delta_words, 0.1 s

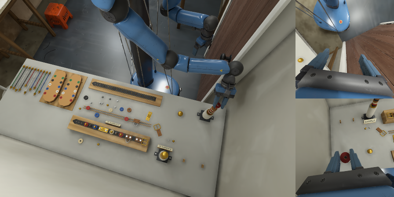R 357 893 287, -14 82 -56, -97 -1 22, 32. L 310 929 689, 0 100 0, 81 0 59, 94. Base. Camera 1953, -4 94 35, 100 4 0

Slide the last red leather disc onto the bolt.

R left 1 down 3 tipaway 0 close 9 L right 0 B500500500
